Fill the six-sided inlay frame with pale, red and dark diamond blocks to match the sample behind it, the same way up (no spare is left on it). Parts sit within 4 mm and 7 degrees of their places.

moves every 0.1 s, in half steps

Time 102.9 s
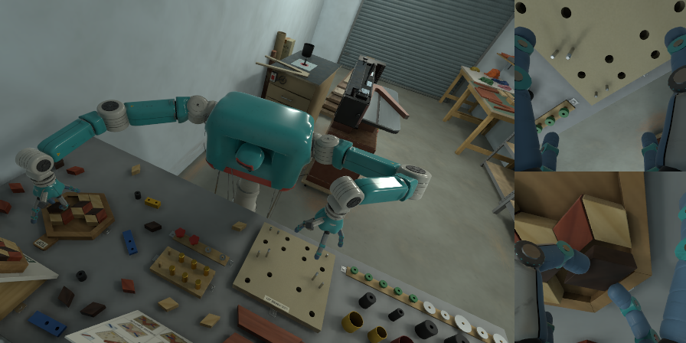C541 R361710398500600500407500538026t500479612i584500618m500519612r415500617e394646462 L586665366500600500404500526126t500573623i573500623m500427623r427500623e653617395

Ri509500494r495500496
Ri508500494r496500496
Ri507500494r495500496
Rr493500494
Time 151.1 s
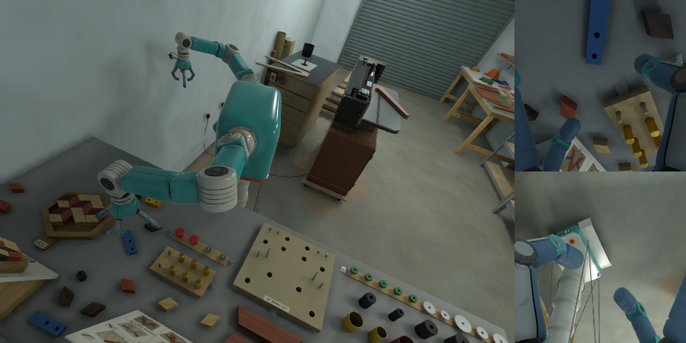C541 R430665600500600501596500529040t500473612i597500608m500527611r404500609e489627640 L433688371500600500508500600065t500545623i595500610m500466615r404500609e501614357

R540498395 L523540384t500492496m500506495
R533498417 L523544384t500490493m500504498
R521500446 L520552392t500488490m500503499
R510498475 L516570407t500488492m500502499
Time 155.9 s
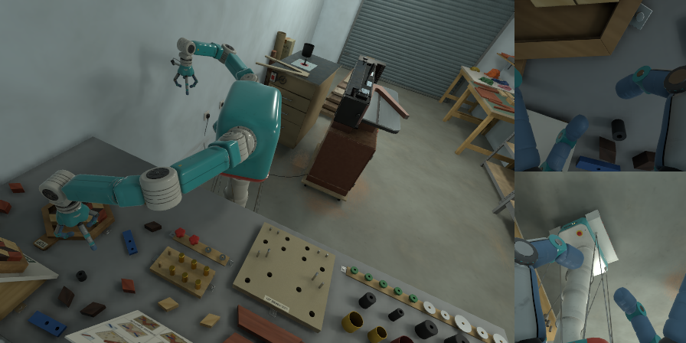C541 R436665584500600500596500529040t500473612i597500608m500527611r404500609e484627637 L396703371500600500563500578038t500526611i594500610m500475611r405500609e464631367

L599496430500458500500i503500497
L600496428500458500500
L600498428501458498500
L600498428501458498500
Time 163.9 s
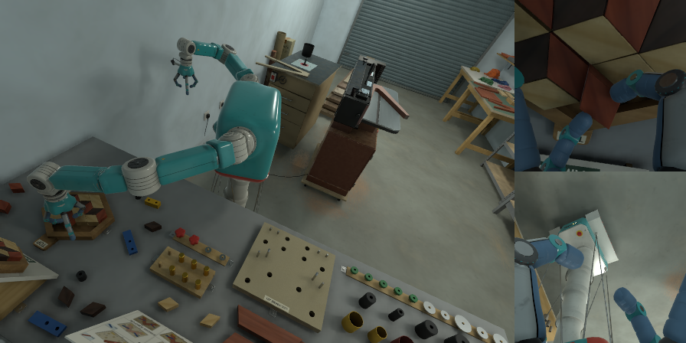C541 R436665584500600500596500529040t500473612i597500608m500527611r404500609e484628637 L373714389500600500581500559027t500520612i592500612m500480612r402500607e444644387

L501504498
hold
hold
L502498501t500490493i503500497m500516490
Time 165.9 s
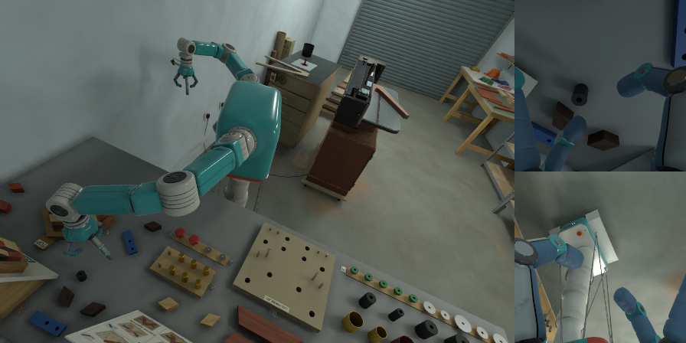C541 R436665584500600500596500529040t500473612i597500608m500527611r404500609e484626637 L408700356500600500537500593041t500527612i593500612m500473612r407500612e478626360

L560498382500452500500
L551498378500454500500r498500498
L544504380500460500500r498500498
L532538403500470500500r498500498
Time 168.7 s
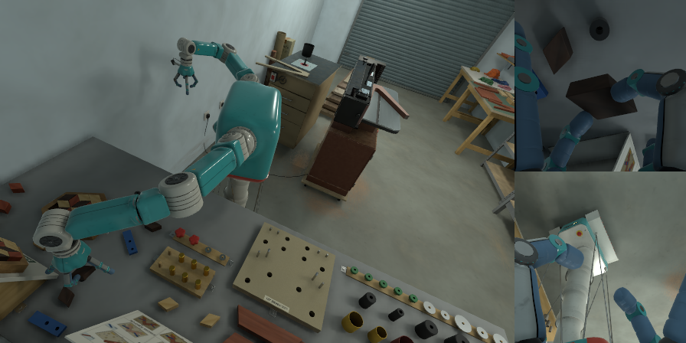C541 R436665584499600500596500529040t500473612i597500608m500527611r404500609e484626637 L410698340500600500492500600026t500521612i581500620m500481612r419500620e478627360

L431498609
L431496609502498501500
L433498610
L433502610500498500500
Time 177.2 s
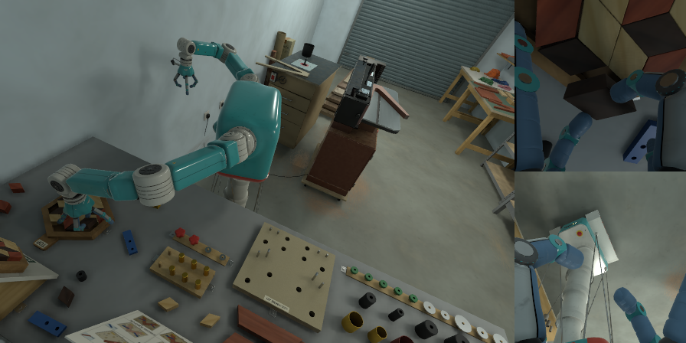C541 R436665584500600500596500529040t500473612i597500608m500527611r404500609e484626637 L390709386500600500489500599027t500520611i580500620m500480611r418500618e458633371

Lm500517489r490500494
Lt500489492r490500493
Lr491500493
hold
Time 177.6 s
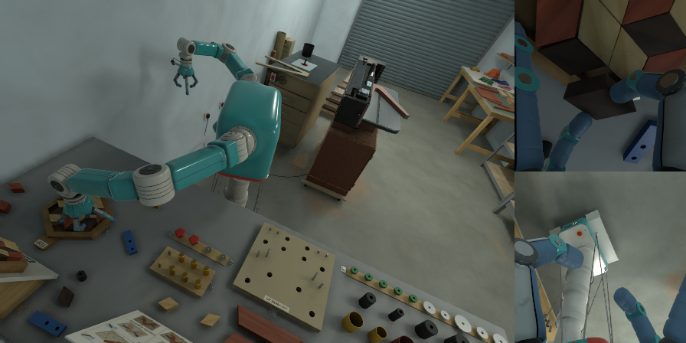C541 R436665584500600500596500529040t500473612i597500608m500527611r404500609e484626637 L390709386500600500489500599027t500520611i580500620m500480612r407500611e458633371

Lr494500494
hold
hold
hold
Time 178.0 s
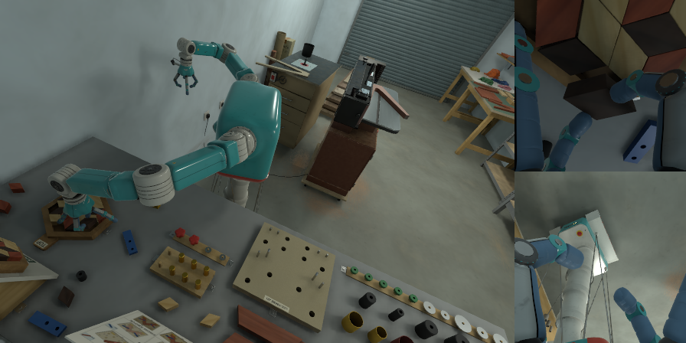C541 R436665584500600500596500529040t500473612i597500608m500527611r404500609e484626637 L390709386500600500489500599027t500520611i580500620m500480612r405500608e458633371

hold
L500496503
hold
hold
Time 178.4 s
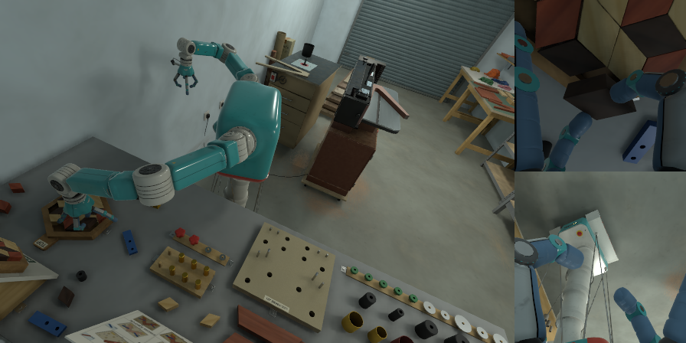C541 R436665584500600500596500529040t500473612i597500608m500527611r404500609e484626637 L390709386500600500489500599027t500520611i580500620m500480612r405500608e458633371

hold
Lt500495497i515500489m500507496r500500501
Lt500491495i513500491m500513492r501500502
Lt500488492i508500494m500518487r505500504
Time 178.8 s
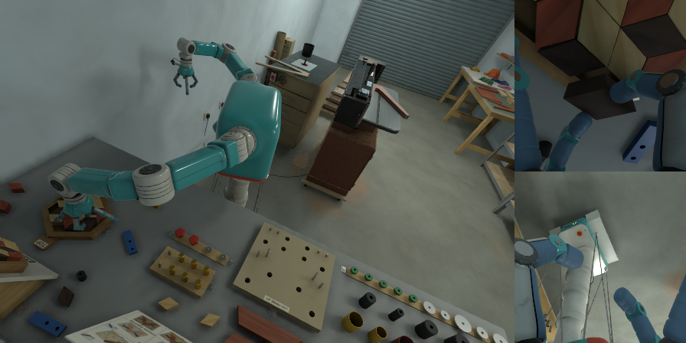C541 R436665584500600500596500529040t500473612i597500608m500527611r404500609e484626637 L390709386500600500489500599027t500520611i590500614m500480612r404500609e458633371

Li500500499
Li496500503m500518488r505500504
Li494500504r505500504
Li506500495r495500495
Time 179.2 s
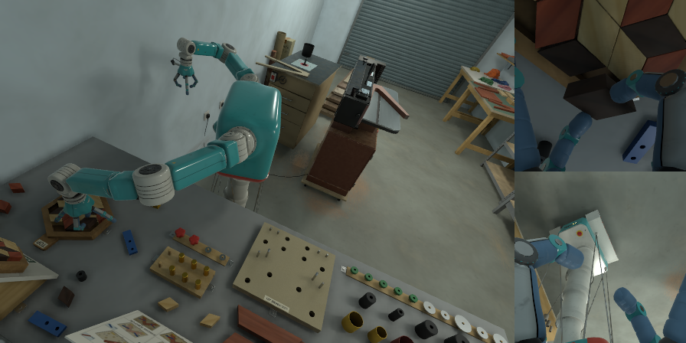C541 R436665584500600500596500529040t500473612i597500608m500527611r404500609e484626637 L390709386500600500489500599027t500520611i586500616m500480612r410500614e458633371

Li505500496r493500494
Lr493500494
Li507500494r495500496
hold
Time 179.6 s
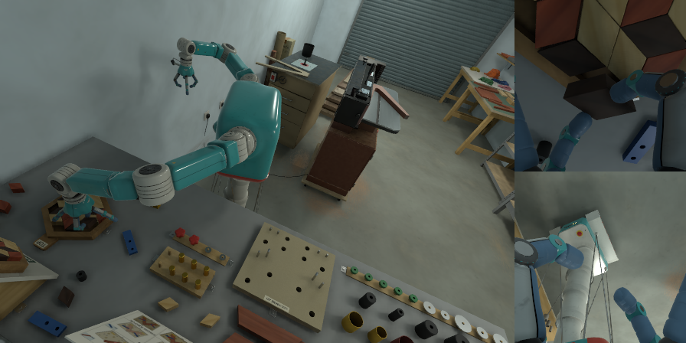C541 R436665584500600500596500529040t500473612i597500608m500527611r404500609e484626637 L390709386500600500489500599027t500520611i594500610m500480612r403500607e458633371

Li505500495
Li503500497
hold
hold
hold
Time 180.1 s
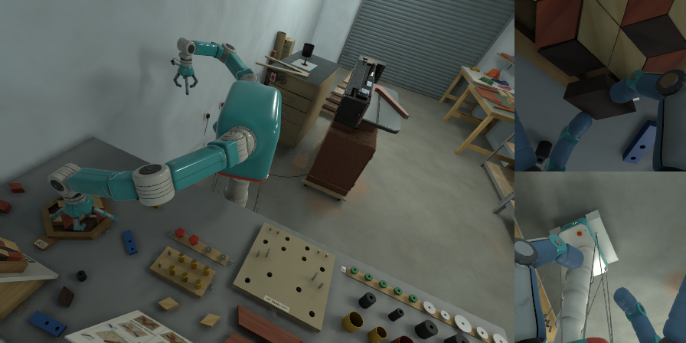C541 R436665584500600500596500529040t500473612i597500608m500527611r404500609e484626637 L390709386500600500489500599027t500520611i598500607m500480612r402500606e458633371

L501500498500502500500
L502504497500506500500
L502506497500508500500
L503508500
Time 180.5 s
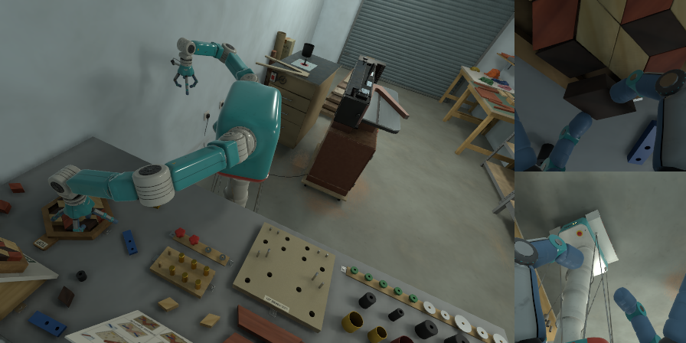C541 R436665584500600500596500529040t500473612i597500608m500527611r404500609e484626637 L390710385500600500493500600027t500520611i598500607m500480612r402500606e458634371

L500508503
L499506504
L498506503
L499506502
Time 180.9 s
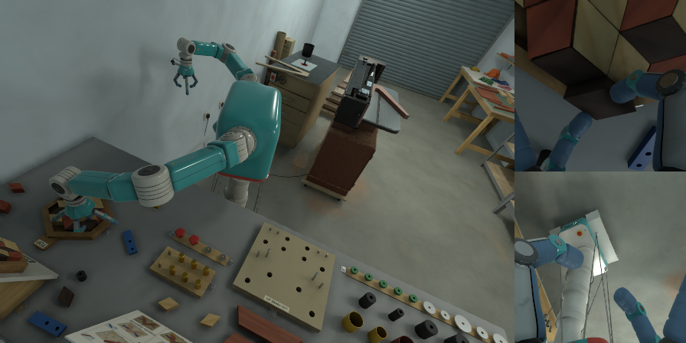C541 R436665584500600500596500529040t500473612i597500608m500527611r404500609e484626637 L390713386501600500493500600027t500520611i598500607m500480612r402500606e457635372

L499506502
L502506501
L503508500
L504508498
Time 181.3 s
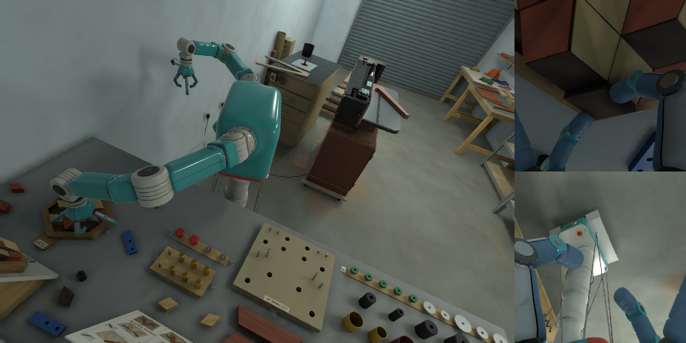C541 R436665584500600500596500529040t500473612i597500608m500527611r404500609e484626637 L390715386501600500493500600027t500520611i598500607m500480612r402500606e457636372

L503504500
hold
hold
L501498498
hold
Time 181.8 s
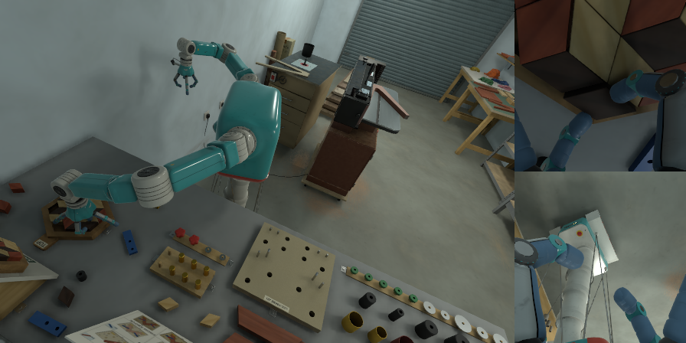C541 R436665584500600500596500529040t500473612i597500608m500527611r404500608e484626637 L390715386500600500493500600027t500520611i598500607m500480612r402500606e457637372

Lt500494496m500510495
L502498501t500501500m500501500
Lt500502500m500499500
Lt500503500m500497500
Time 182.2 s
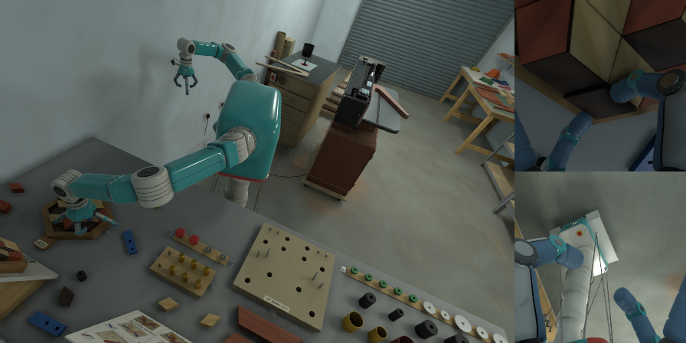C541 R436665584500600500596500529040t500473612i597500608m500527611r404500609e484626637 L390716386500600500493500600027t500521611i598500607m500480612r402500606e457637372

Lt500505500m500494500
Lt500505500i499500501m500493500r501500501
L501488498
L501474498r502500502
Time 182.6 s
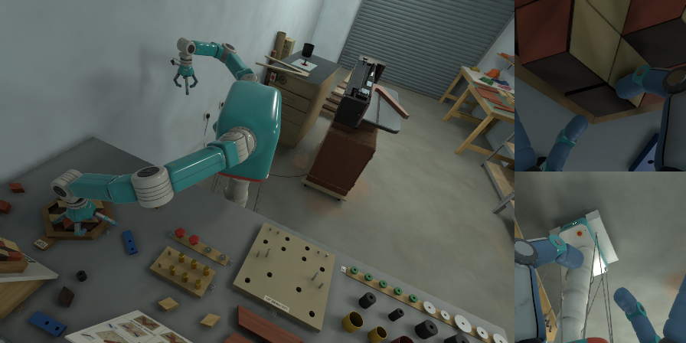C541 R436665584500600500596500529040t500473612i597500608m500527611r404500609e484626637 L390715386501600500493500600039t500526611i597500607m500474612r402500607e457637372

L512452494i499500501
L531428483502502501500
L556428463502508501500
R504496501 L581452444500512500500
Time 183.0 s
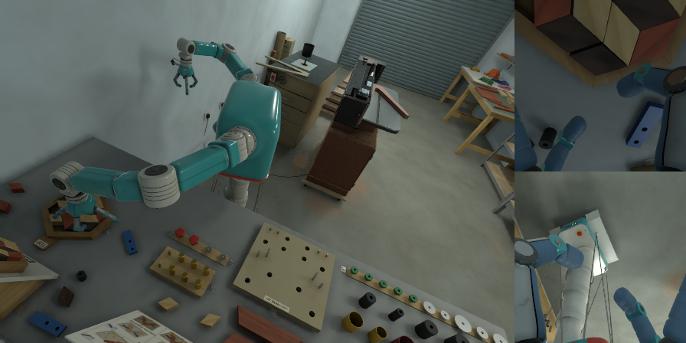C541 R436665584500600500596500529040t500473612i597500608m500527611r404500609e484626637 L396702382500600500496500600041t500527611i596500608m500473612r404500608e465629366

L597478433498516499500
L601490431500520500500
L601496431501522498500
L601498431501522498500
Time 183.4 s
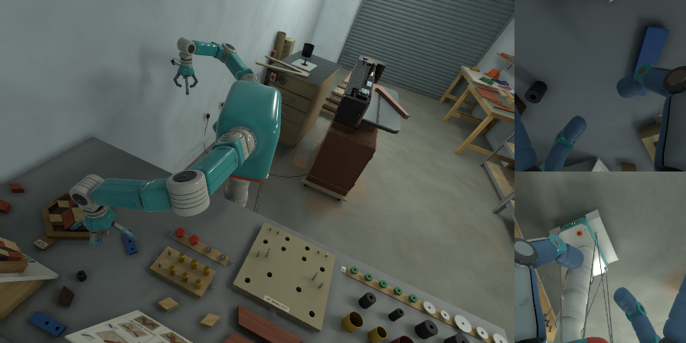C541 R436665584500600500596500529040t500473612i597500608m500527611r404500609e484626637 L417700367500600500510500599041t500527611i596500608m500473612r404500608e486622358

R501498498 L600498428501524498500
L600498428500524500500
L601498431500524500500
L601498431501524498500e576470506
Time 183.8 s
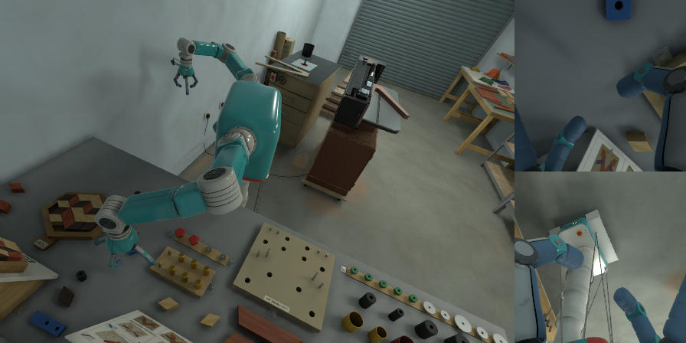C541 R436665584500600500596500529040t500473612i597500608m500527611r404500608e484626637 L439700352500600500528500596041t500527611i596500608m500473612r404500608e505614357

L599498430501524498500
L599498430500522500500
L602500430498520499500
L601502431500518500500
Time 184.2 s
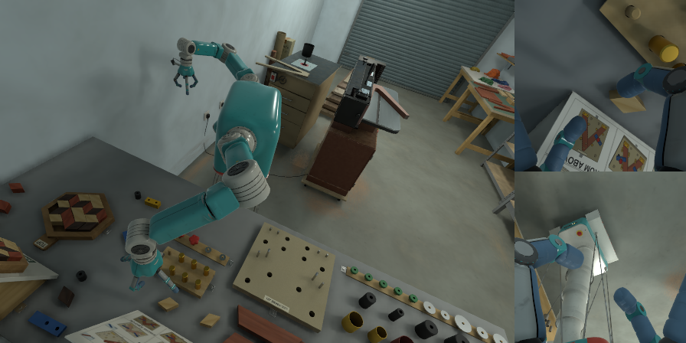C541 R436665584500600500596500529040t500473612i597500608m500527611r404500609e484626637 L461700336500600500543500590041t500527611i596500608m500473612r404500608e519608359

L582524442500514500500
R500498500 L556562460500510500500
L530580478
L512570491498502499500
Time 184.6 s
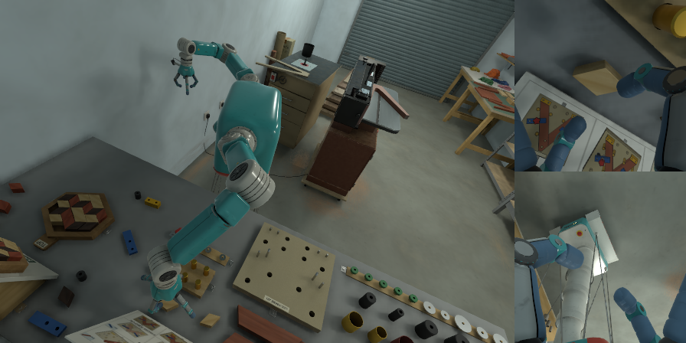C541 R436665584499600500596501529040t500473612i597500608m500527611r404500609e484626637 L474711327500600501550500586041t500527611i596500608m500473612r404500608e519609359

L503544500
L502518501
hold
hold
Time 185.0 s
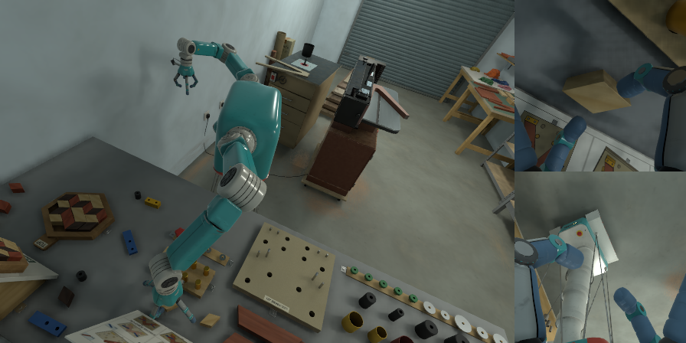C541 R436665584499600500596500529040t500473612i597500608m500527611r404500609e484626637 L475718327500600500550500586041t500527611i596500608m500473612r404500608e515611357

hold
hold
L497504500t500495500m500505500
L497512500t500494500m500506500
L497510500
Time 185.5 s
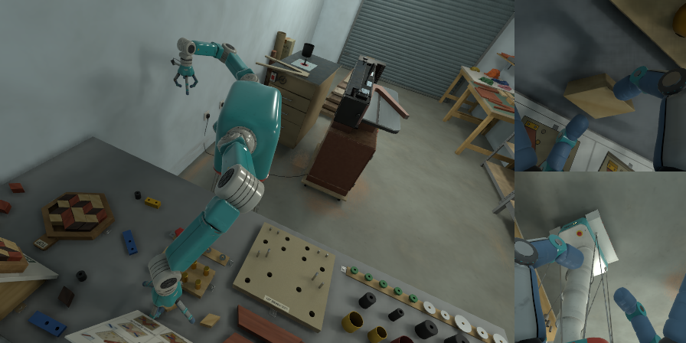C541 R436665584499600500596500529040t500473612i597500608m500527611r404500609e484626637 L474719327500600500550500586032t500523611i596500608m500477612r404500608e514612357

Lt500496500m500506499
Lt500497500m500506499
Lt500497500m500506500
Lt500501499m500501499
L502494501t500497496i499500502m500507495r502500502
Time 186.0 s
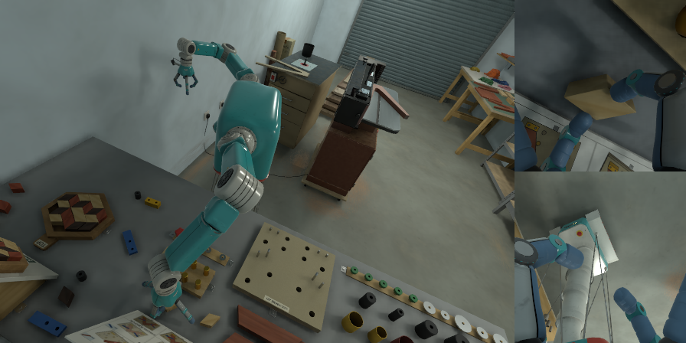C541 R436665584499600500596500529040t500473612i597500608m500527611r404500608e484626637 L474719327500600500550500586027t500521612i596500608m500480612r404500608e514612357

L502468501t500492494i497500503m500513491r505500504e522494504
L500434500t500489493i495500504m500517489e544482511
L497402510i495500504r505500504
L489388527t500488493i495500504m500517489r505500504
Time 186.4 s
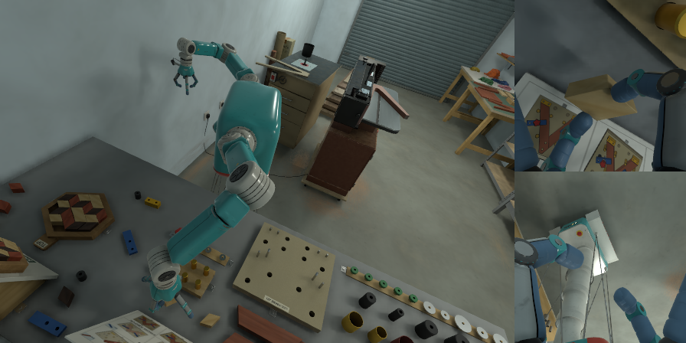C541 R436665584499600500596500529040t500473612i597500608m500527611r404500609e484626637 L474707328500600500550500586027t500521611i592500612m500481611r409500612e522608360

R502498501 L471412561i495500504r505500504
L456448590i495500504r506500504
L457476585i494500504r506500504
L468492564i494500504r506500504
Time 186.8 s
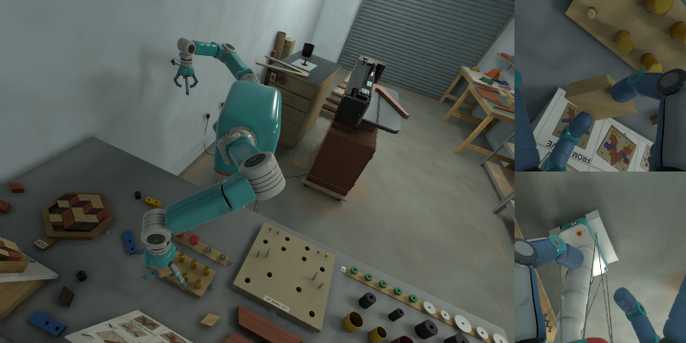C541 R436665584500600500596500529040t500473612i597500608m500527611r404500609e484626637 L466694344500600499550501586027t500521611i587500616m500481611r415500617e526604363

R501498498 L484498533i494500504r506500503
L495498509i494500503r504500502
hold
Lr503500502
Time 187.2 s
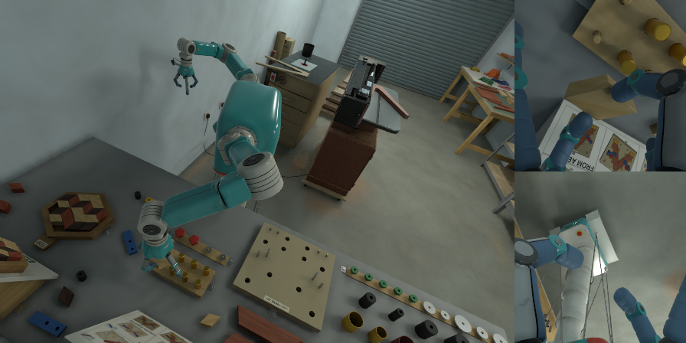C541 R436665584499600500596500529040t500473612i597500608m500527611r404500609e484626637 L464694348500600500550500586027t500521611i580500620m500481611r420500620e525604362

L502498501i496500502r504500502 B501500499
B508499494
L500498500r501500500 B521499482
Li498500501r501500500 B534499475
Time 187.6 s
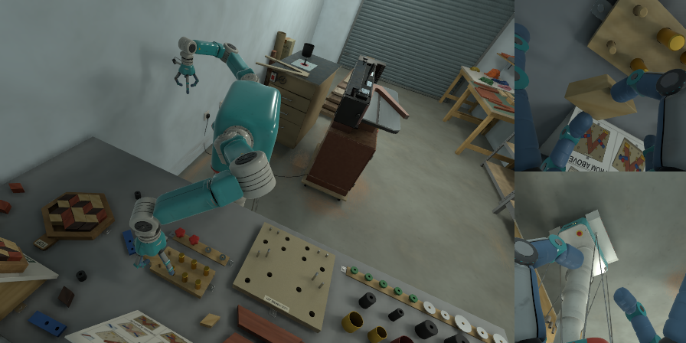C541 R436664588499600500597501525040t500473612i597500608m500527611r404500608e485626640 L455693351499600500554500584027t500521611i576500622m500481611r424500622e516604363

L490498503 B545500470
B553500460
R502496501 B557499454
B556498453
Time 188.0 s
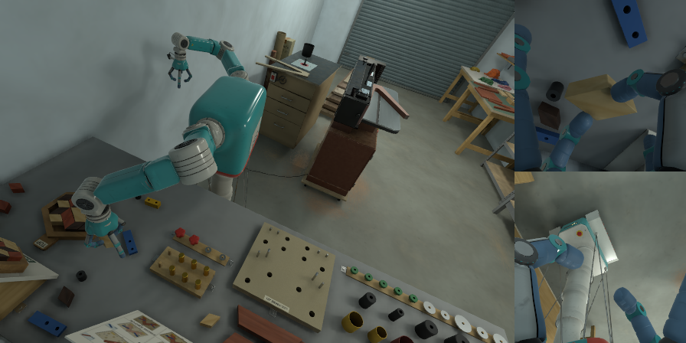C541 R424665601499600500599501514040t500473612i597500608m500527611r404500608e479626647 L415694364500600500563500578027t500521611i576500622m500481611r424500622e478604369

B551498458
B542497471
B529496486
R505496496 L507496498 B515495503
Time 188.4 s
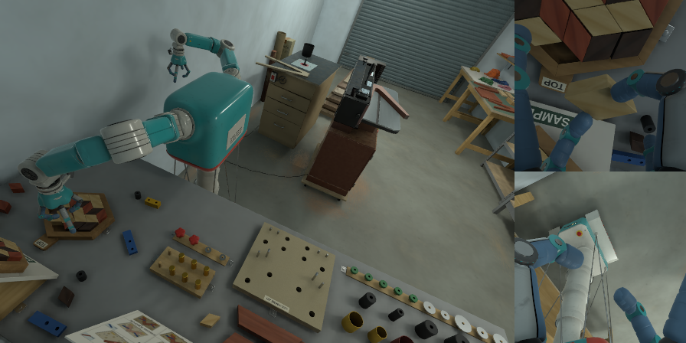C541 R419665615500600500600500501040t500473612i597500608m500527611r404500609e481626652 L378694381501600500573500569027t500521611i576500622m500481611r424500622e442604377

R506496495
L509496495502498501500
hold
L499498502500500500500
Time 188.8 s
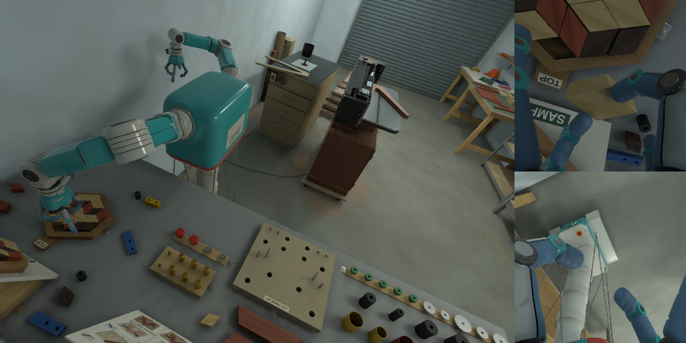C541 R416665614499600500600501503040t500473612i597500608m500527611r404500609e476626653 L381693379500600500571500571027t500521611i576500622m500481611r424500622e444604377

L499498502
hold
hold
hold
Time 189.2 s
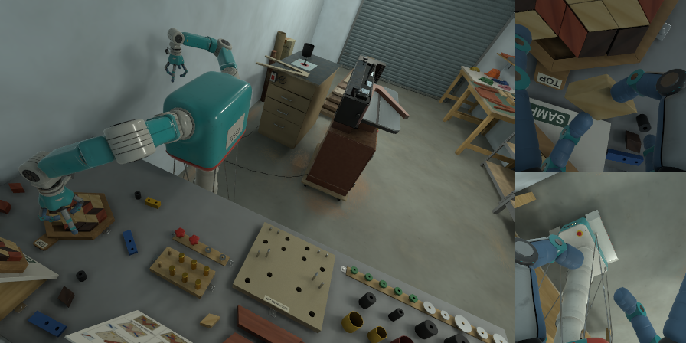C541 R416665614499600500600501503040t500473612i597500608m500527611r404500609e476626653 L381693379500600500571500571027t500521611i576500622m500481611r424500622e444604377

hold
L479512504500506500500 B500500500
L457528510500512500500
L438546515500516500500
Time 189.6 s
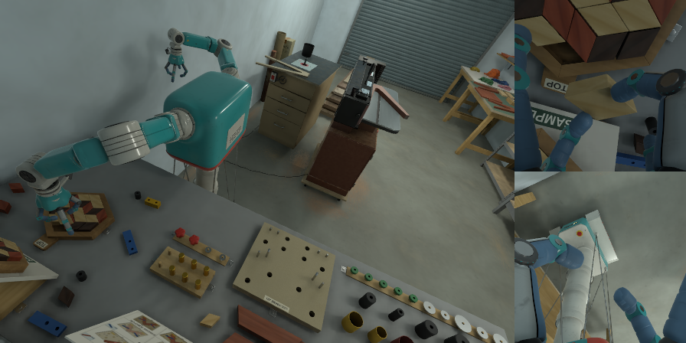C541 R416665614499600500600501503040t500473612i597500608m500527611r404500608e476626653 L377697380500600500574500567027t500521611i576500622m500481611r424500622e439606376

L431556518500520500500
L450552512499516502500
L476542505499508502500
L493522502
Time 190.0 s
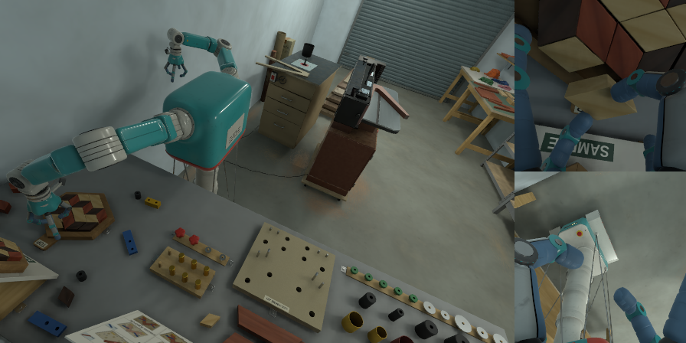C541 R416665614500600500600500503040t500473612i597500608m500527611r404500608e476626653 L366708383500600500581500559027t500521611i576500622m500481611r424500622e426613376

hold
hold
hold
Lt500488492i509500495r490500494
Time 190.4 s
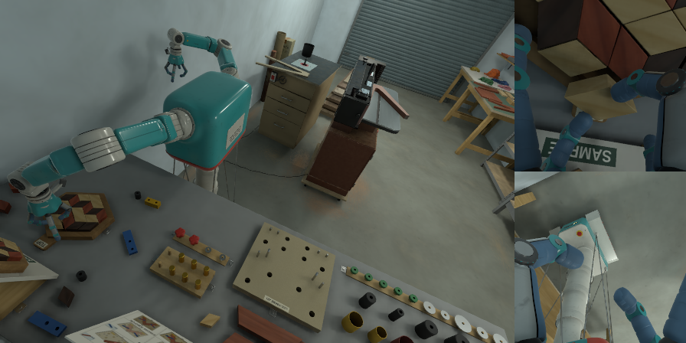C541 R416665614500600500600500503040t500473612i597500608m500527611r404500608e476626653 L365709383500600500581500559027t500521611i576500622m500481611r424500622e425613376

Li510500494
Li510500494r490500494
Li510500494r490500494
Li510500493r490500493
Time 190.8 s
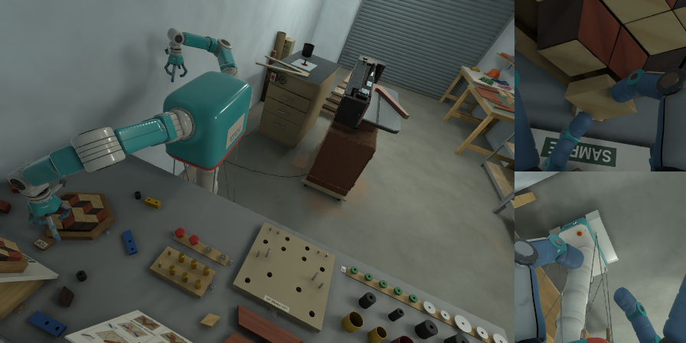C541 R416665614500600500600500503040t500473612i597500608m500527611r404500609e476626653 L365709383500600500581500559027t500521611i586500616m500481611r413500615e425613376

Li509500493r491500493
Lr493500494
Li506500494r494500495
hold
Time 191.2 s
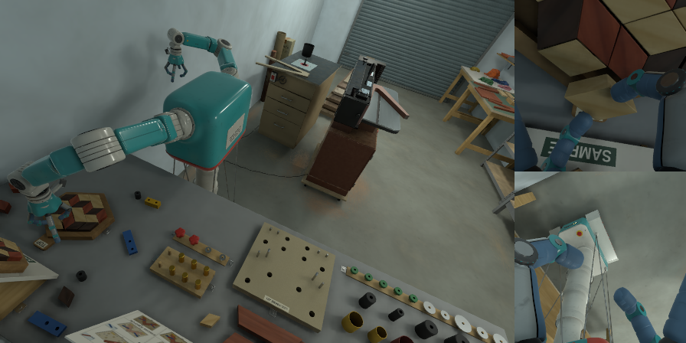C541 R416665614500600500600500503040t500473612i597500608m500527611r404500609e476626653 L365709383500600500581500559027t500521611i595500609m500481611r404500608e425613376

hold
L500500500
L498504499
L500506497
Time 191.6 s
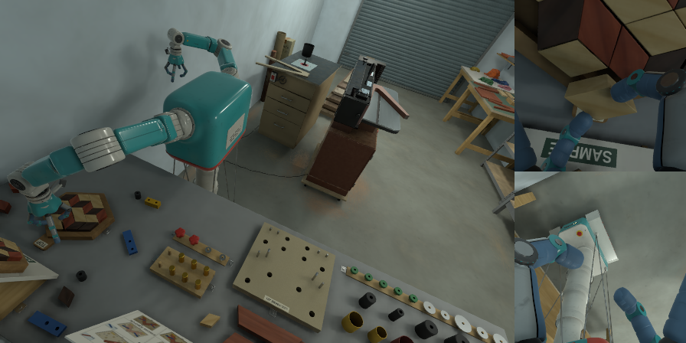C541 R416665614500600500600500503040t500473612i597500608m500527611r404500608e476626653 L365710383500600500581500559027t500521611i596500608m500481611r401500606e424614376

L501508498
L503508502
L505508504
L504506505
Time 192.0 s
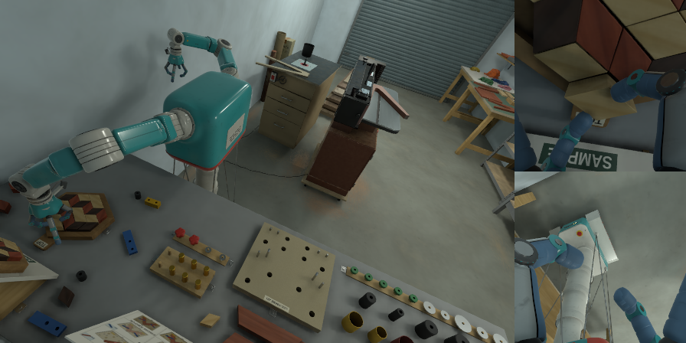C541 R416665614500600500600500503040t500473612i597500608m500527611r404500608e476626653 L366712383500600500581500559027t500521611i596500608m500481611r401500606e424614376

L502506504
L502506504
L502508501
L501508498
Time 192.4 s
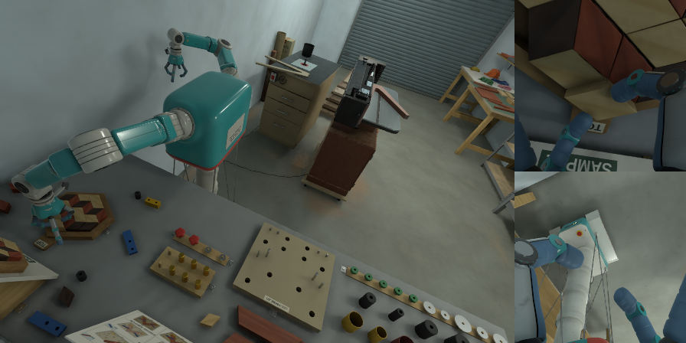C541 R416665614500600500600500503040t500473612i597500608m500527611r404500608e476626653 L366714384500600500581500559027t500521611i596500608m500481611r401500606e423615376

L500508497
hold
L500500500
hold
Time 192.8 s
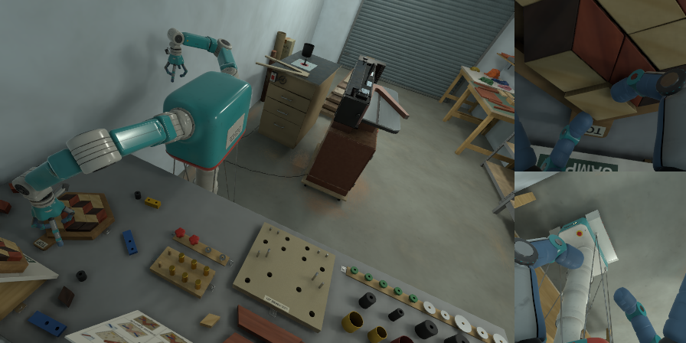C541 R416665614500600500600500503040t500473612i597500608m500527611r404500609e476626653 L366715383500600500581500559027t500521611i596500608m500481611r401500606e422616376

hold
hold
hold
hold
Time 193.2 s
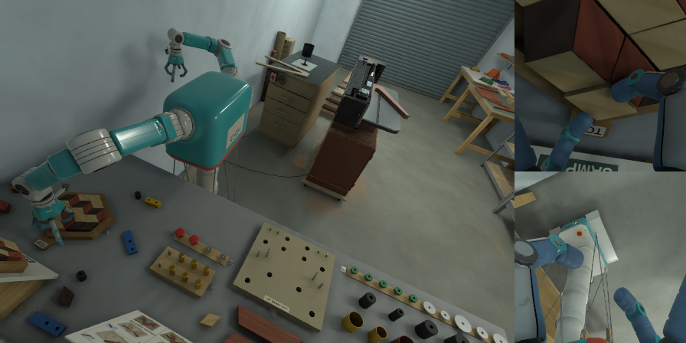C541 R416665614500600500600500503040t500473612i597500608m500527611r404500608e476626653 L366715384500600500581500559027t500521611i596500608m500481611r401500606e422616376

hold
L498500499t500494496i501500499m500509495
Lt500501500i501500500m500501500
L501500498t500502500i501500500m500498500
Lt500503500i499500500m500497500
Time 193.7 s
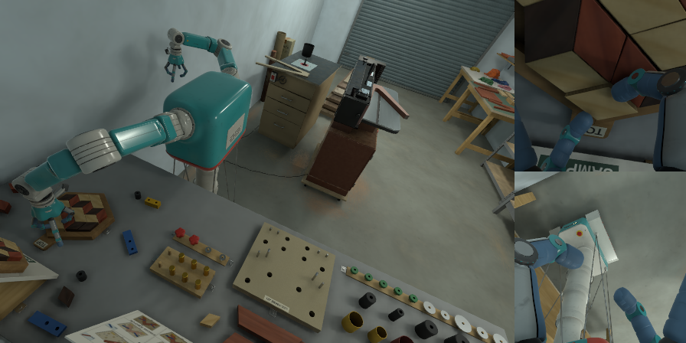C541 R416665614500600500600500503040t500473612i597500608m500527611r404500609e476626653 L365716383500600500581500559027t500522611i597500607m500481611r401500606e422616376

L501498498t500504500i499500500m500494500
L500494500t500505500i499500500m500493500r501500501
L502478501t500503500r502500502
L496460502i500500501
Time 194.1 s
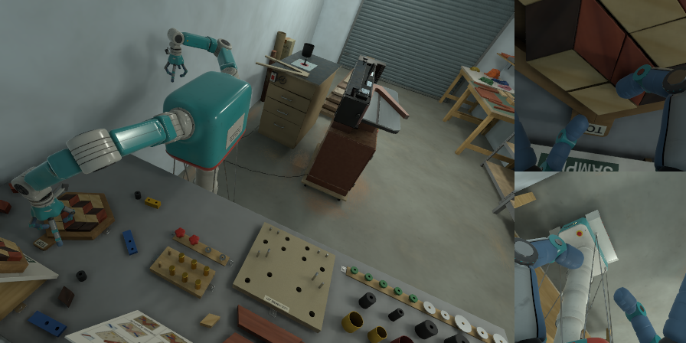C541 R416665614500600500600500503040t500473612i597500608m500527611r404500609e476626653 L365714383500600500581500559038t500527611i595500609m500475611r402500607e422615376

L471436508500492500500i499500501
L440422519500480500500i500500501
L407442529500460500500i501500500
L384474537500444500500
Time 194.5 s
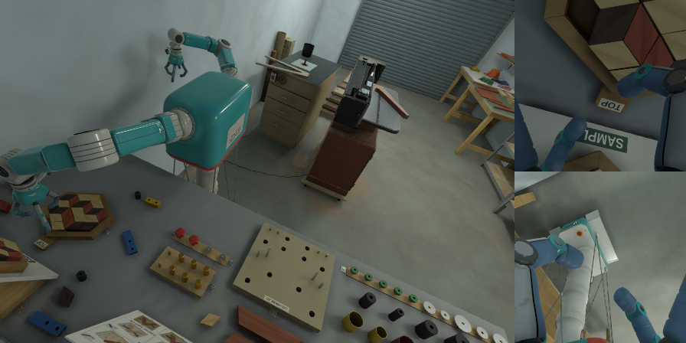C541 R416665614499600500600501503040t500473612i597500608m500527611r404500609e476626653 L353701387500600500570500571040t500527611i596500609m500473611r403500608e418616377

L374492539500434500500
L377496539500430500500e396548554
L380498539499434502500e396542569
L384500537499440502500
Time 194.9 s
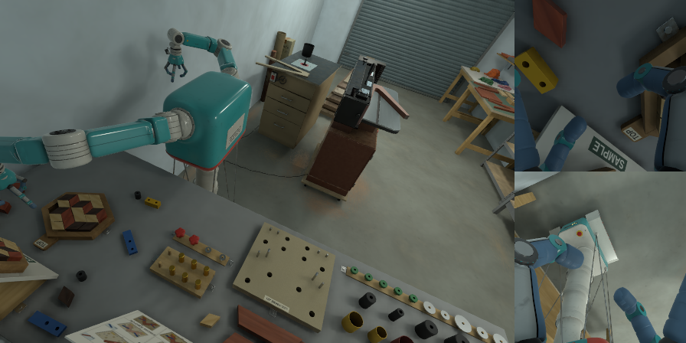C541 R416665614499600500600501503040t500473612i597500608m500527611r404500608e476626653 L325700396501600500527500596040t500527611i595500610m500473611r403500608e395627389

L407532529499454502500
L430568522499470502500
L460578510499484502500
L487570500
